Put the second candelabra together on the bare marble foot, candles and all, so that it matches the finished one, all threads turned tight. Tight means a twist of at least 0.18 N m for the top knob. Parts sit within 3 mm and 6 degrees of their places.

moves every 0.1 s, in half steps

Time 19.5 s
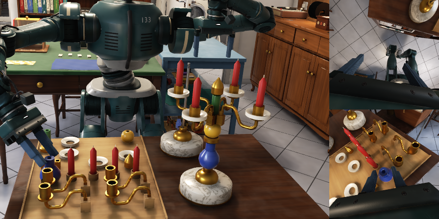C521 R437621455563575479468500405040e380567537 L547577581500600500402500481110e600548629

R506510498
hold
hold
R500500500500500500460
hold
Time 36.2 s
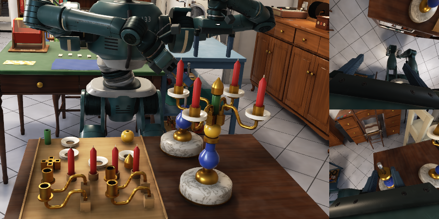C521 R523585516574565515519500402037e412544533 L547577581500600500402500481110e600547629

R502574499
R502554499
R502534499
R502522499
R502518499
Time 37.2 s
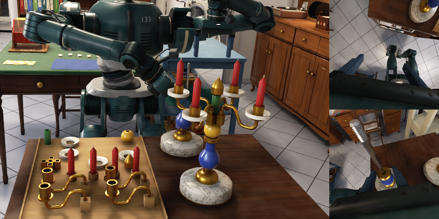C521 R523600516574565515520500402050e412552531 L547577581500600500402500481110e600547629

hold
hold
hold
R490496500500500500506
R476490497
R453484491499500503500
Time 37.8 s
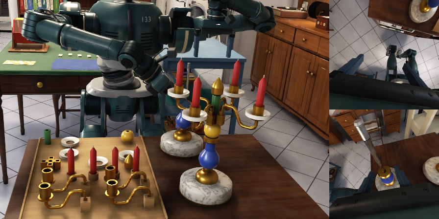C521 R521599516574565515520500402056e410551531 L547577581500600500402500481110e600547629

R433486491
R419506495499500506500
R411528501498500511500e433490512
R409544505497500517500e440488515
R406552509497500517500e439492518
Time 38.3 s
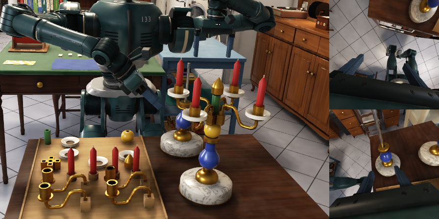C521 R499602515569571513519500402056e393548534 L547577581500600500402500481110e600547629

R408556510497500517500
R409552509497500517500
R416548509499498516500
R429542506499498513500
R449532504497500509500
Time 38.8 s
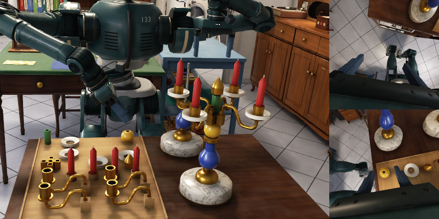C521 R476616518559580512519500402056e378549539 L547577581500600500402500481110e600548629

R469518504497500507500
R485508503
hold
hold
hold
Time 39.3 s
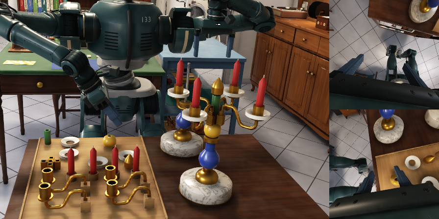C521 R472618518556582511520500402056e376549541 L547577581500600500402500481110e600548629

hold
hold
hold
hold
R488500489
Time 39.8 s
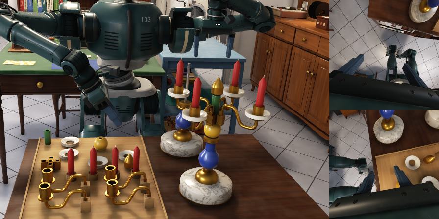C521 R472618518556582511520500402056e376549541 L547577581500600500402500481110e600547629

R474498477
R454498461500502500500
R441498453e470508516
R447500459500502500500
R463500472
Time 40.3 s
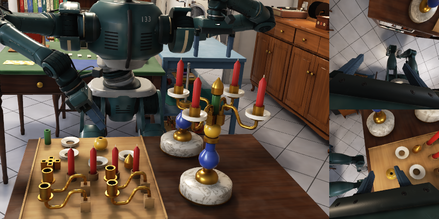C521 R460618509556582510518500402056e370552544 L547577581500600500402500481110e600547629

R484502487
hold
hold
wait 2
R494504492
R490514485
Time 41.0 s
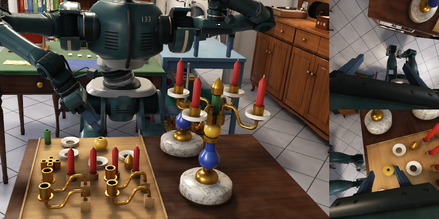C521 R458618506556582510518500402056e369553544 L547577581500600500402500481110e600547629

R495530486
R505544489
R518550495
R526550502
R522540504
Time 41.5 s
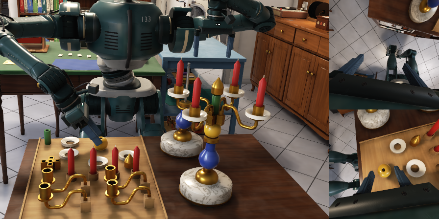C521 R460629505556582510518500402056e373558541 L547577581500600500402500481110e600547629

R514526503500502500500
R506510501
R501504502
hold
R500500500
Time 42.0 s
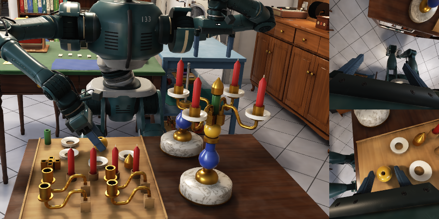C521 R462633505556582510518500402056e374560540 L547577581500600500402500481110e600547629

R500500500500500500460
R500500500500500500460
R500500500500500500460
R500500500500500500460
R500500500500500500490
R500500500500500500490
R500500500500500500490
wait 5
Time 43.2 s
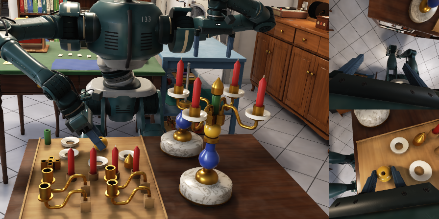C521 R462633505556582510518500402040e374560540 L547577581500600500402500481110e600547629

R500486500
R503470501e501478502
R513444501
R525422505
R543410509
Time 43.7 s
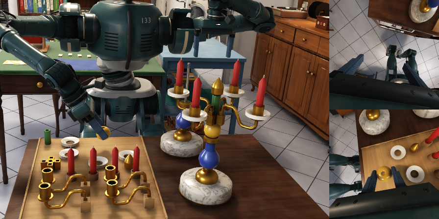C521 R465622505556582510517500402040e375554540 L547577581500600500402500481110e600548629

R558410513
R565410513
R564410512e545452491
R564410512e547448494
R564412512
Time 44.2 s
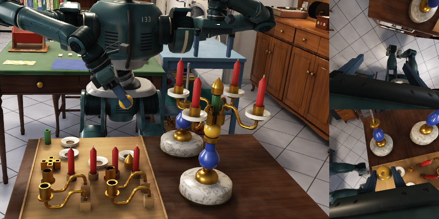C521 R481597508556582510517500402040e385541538 L547577581500600500402500481110e600547629

R564412512
R565410513
R565410513502498499500
R564412512
R558418511
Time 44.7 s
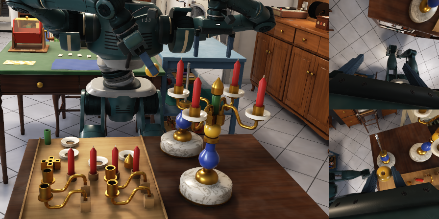C521 R499573511556582511518500402040e401530538 L547577581500600500402500481110e600547629

R551428511e555464513
R539446507
R525466505
hold
R502496499
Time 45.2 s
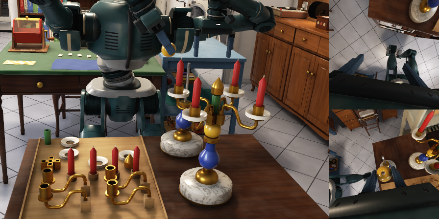C521 R508560513557582511518500402040e411525541 L547577581500600500402500481110e600547629

R500500500
hold
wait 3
R508500502
R519500504
R540500509
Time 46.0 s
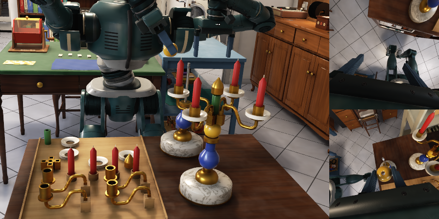C521 R510560513557582511518500402040e412525541 L547577581500600500402500481110e600547629

R555500509
R558502511
R550506509
R531512506
R514518503
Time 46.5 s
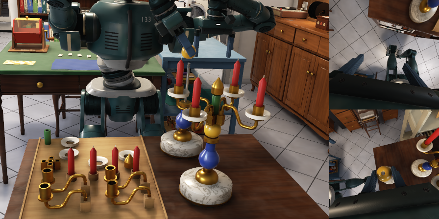C521 R523562516556582511518500402040e424526541 L547577581500600500402500481110e600547629

R504522499
R502522499
R500528500
R498538501
R500562500
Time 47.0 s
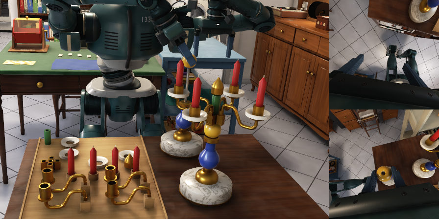C521 R524569516557582510518500402040e424529539 L547577581500600500402500481110e600547629

R500580500
R500590500e495528486
R502586499
R500566500
R500546500
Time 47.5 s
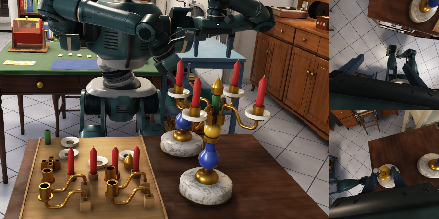C521 R524591516557582511518500402040e423537536 L547577581500600500402500481110e600547629

R500530500
R500520500
hold
R500504500
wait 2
R500504500500500500513
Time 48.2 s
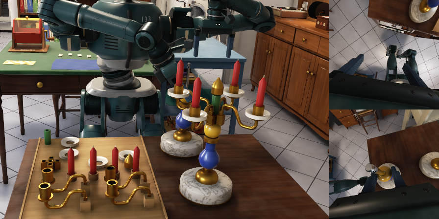C521 R524595516557582510518500402040e422539535 L547577581500600500402500481110e600547629

hold
R502504499
hold
hold
hold
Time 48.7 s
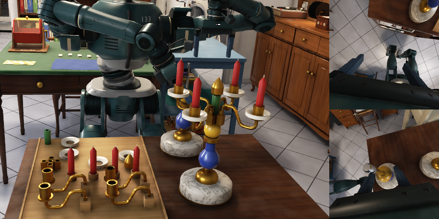C521 R524596516557582510518500402053e423539535 L547577581500600500402500481110e600547629

R488494496500500500513
R471488493
R445482487
R423482480
R408498466499500503500
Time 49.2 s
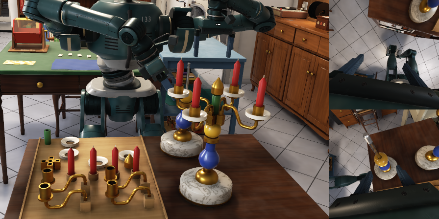C521 R510592512557582510518500402066e412537535 L547577581500600500402500481110e600547629

R404516457e430508500
R402528453501500504500
R405530454
R404534452499500503500
R405532451499500503500
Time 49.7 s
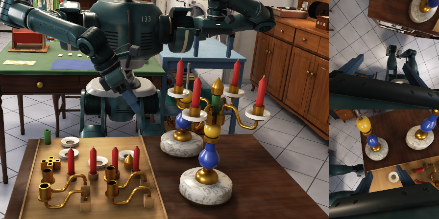C521 R484600500555583510518500402066e393542535 L547577581500600500402500481110e600547629

R403532451501500504500
R403532451e456520511
R404532452498500504500
R405530451498502504500
R405532451
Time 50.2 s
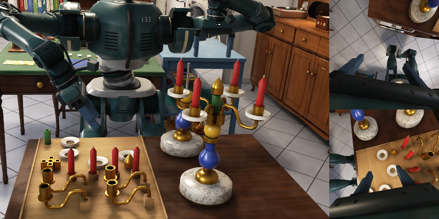C521 R457608487552585509517500401066e381549538 L547577581500600500402500481110e600548629

R403532451499500503500
R403532451
R407530453499500503500
R411530455499500506500
R421526460e508514494
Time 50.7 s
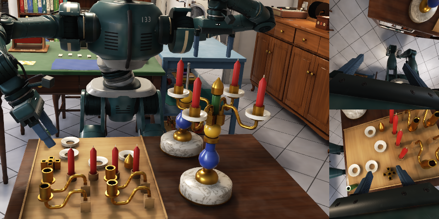C521 R432617474550586509518500402066e377557539 L547577581500600500402500481110e600547629

R444520471
R465512481
R484506491
hold
hold
hold
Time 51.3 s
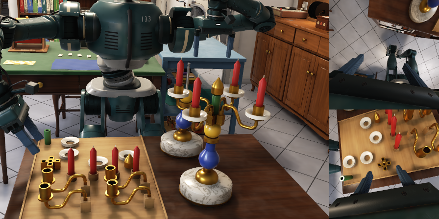C521 R425619471549587509518500402066e379559538 L547577581500600500402500481110e600547629

hold
R504508499500502500500
R510518500
R519536504
R526548506
R528552505500502500500
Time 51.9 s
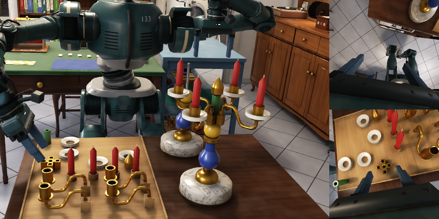C521 R429626472549587509517500401066e380562537 L547577581500600500402500481110e600547629

R527546503
R519534504
R511520502
R506510501
hold
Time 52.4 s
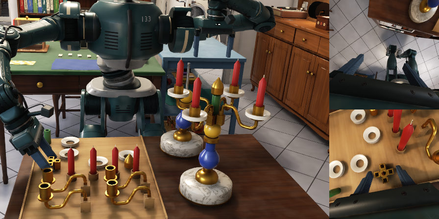C521 R433634472549587508516500401066e382566536 L547577581500600500402500481110e600547629

R500500500
R500500500500500500460
R500500500500500500460
R500500500500500500460
R500500500500500500460
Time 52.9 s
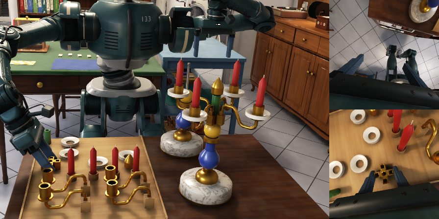C521 R433634472549587508516500401049e382566536 L547577581500600500402500481110e600547629

R500500500500500500460
R500500500500500500490
R500500500500500500490
R500500500500500500490
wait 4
R500486500
R501470502
R514448510500504500500
R529434521500508500500
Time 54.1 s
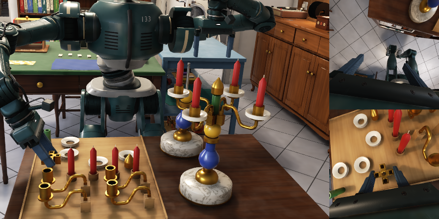C521 R435628473550587508515500401049e380562537 L547577581500600500402500481110e600547629

R548428535500514500500e474444515
R563432546500518500500
R570436552501520502500
R571436553502520499500
R572436552502522499500
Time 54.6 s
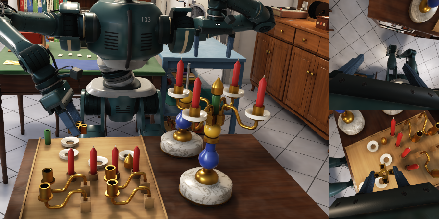C521 R451610485550587499499500400049e376548541 L547577581500600500402500481110e600547629

R572438552500522500500
R572438552500522500500e521436510
R572436552502522499500
R570436552502520499500
R570440552500520500500
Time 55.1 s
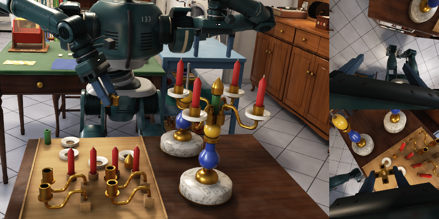C521 R471593499549587489478500402049e381532544 L547577581500600500402500481110e600547629

R571438553500522500500
R571438553500522500500
R572438552500522500500e563430527
R571438550502522499500e567432534
R570438552500520500500e567440537
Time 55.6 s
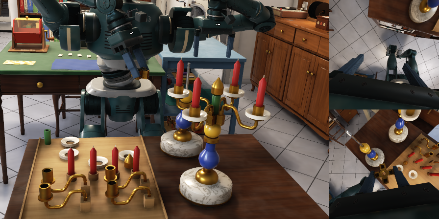C521 R491576512546587479459500409049e397514550 L547577581500600500402500481110e600547629

R570438552500520500500
R565444548500520500500
R557450543500518500500
R540464530500512500500
R524478517502506499500
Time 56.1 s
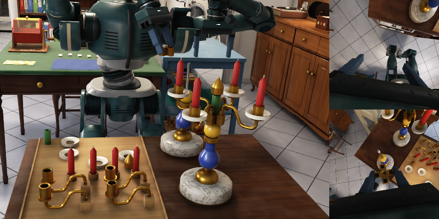C521 R507563524541587472444499417049e413503559 L547577582500600500402500481110e600547629

R510490508
hold
R500498500
hold
R500500500498502501500
hold
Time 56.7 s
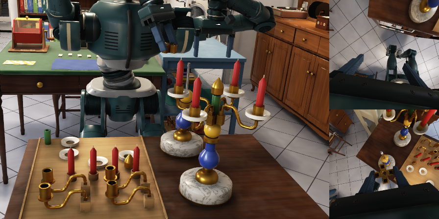C521 R508561525541587472443500418049e414502560 L547577581500600500402500481110e600547629

hold
hold
R508498494
R520498486
R538500474
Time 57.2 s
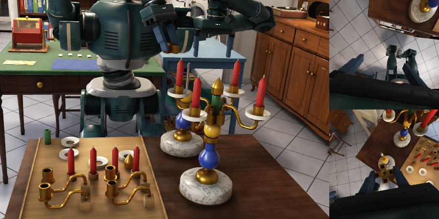C521 R510561524541587471443500418049e416503560 L547577581500600500402500481110e600547629

R553500464
R555502460
R548504464
R531510478
R515518490
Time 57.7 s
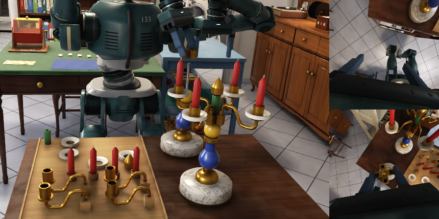C521 R522563515540587472443500418049e429509555 L547577581500600500402500481110e600547629

R505522497
R502524499502500499500
R500530500
R497542499
R500564500e507508495
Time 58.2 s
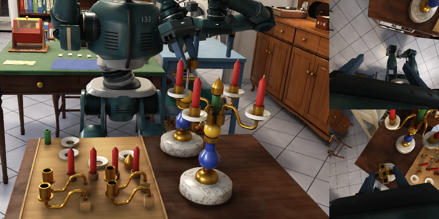C521 R523571514541587472443500418049e430512553 L547577581500600500402500481110e600547629

R499576498e513510494
R499566498
R499548498
R499530498
R499520498
